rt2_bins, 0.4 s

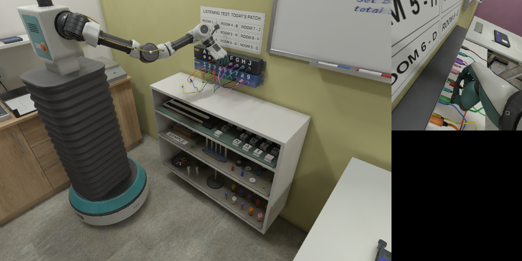R 553 -638 1037, 33 3 -94, -16 -98 -9, 0, tips 18 36 106, 19 56 108, 6 45 63, -10 43 56, -22 42 51. Base. Camera -637 -1296 1549, 66 48 -58, 57 -82 -3

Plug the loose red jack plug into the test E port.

0 132 128 129 128 128 128 255 128 128 127 128 128 128 128 128 128 128 128 128 128 128 128 128 128 128
